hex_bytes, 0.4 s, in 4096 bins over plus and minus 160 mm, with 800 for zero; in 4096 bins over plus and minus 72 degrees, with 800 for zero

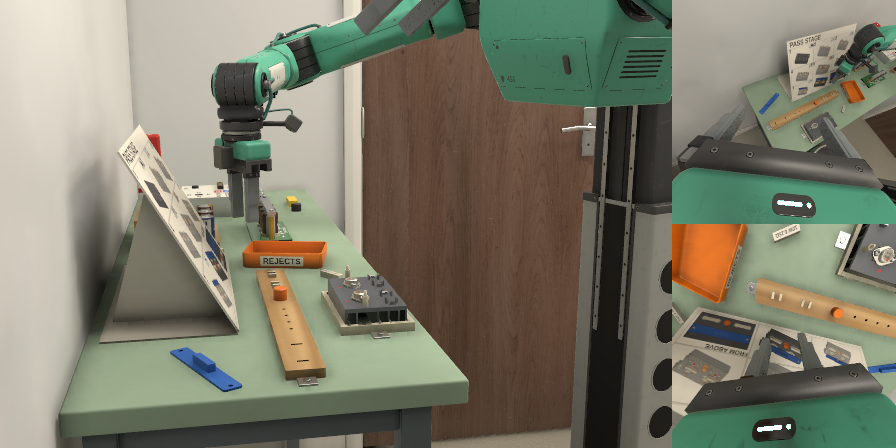R -154 255 1298, 0 100 0, 57 0 -82, 40. L 60 -34 890, -68 65 34, 45 0 90, 110. Base. Camera 388, 0 21 98, 100 1 0

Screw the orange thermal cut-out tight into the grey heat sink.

7C0C1E9D47FD801785A347FB7FB7FD800800800000800800800
